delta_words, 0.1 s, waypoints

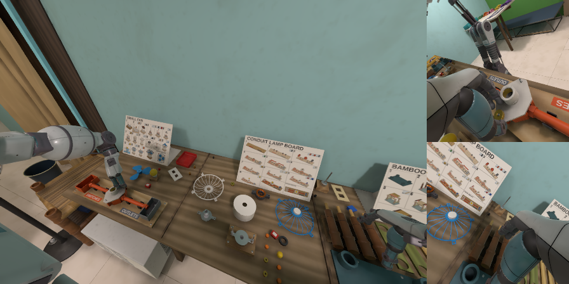R 557 562 194, -2 100 -7, 34 7 94, 119, tips 21 -14 152, 30 130 154, 6 130 154. L -528 668 513, 0 100 1, -62 -1 78, 35, tips 22 -33 153, 34 -87 155, 9 -88 155. Base. Camera 1553, 0 60 80, 100 0 0

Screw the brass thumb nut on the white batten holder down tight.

R near 1 tipaway 0t500500500i500500500m500500500 L up 30 away 1 tipaway 0 close 4t500499500i500501500m500505499 B500500500
